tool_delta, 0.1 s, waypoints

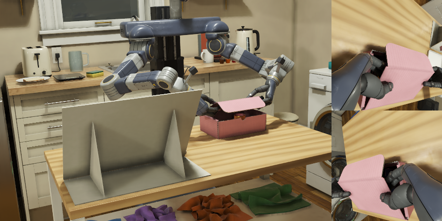R 182 373 1602, 72 27 63, 26 74 -62, 5, tips 15 36 124, 23 57 125, 6 54 124, -10 42 59, -21 40 53. L 331 373 1665, -96 27 -8, -26 -74 62, 4, tips 15 -37 124, 24 -58 125, 6 -54 123, -10 -42 59, -21 -41 53. Base. Camera 494, -1 23 97, 100 5 0

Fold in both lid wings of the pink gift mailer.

R499478502493500486501t500501500i500501500m500502501r500499502l501500502 L498522500506501514496t500493499i499504499m500501500r500500498l500500500 B500500500
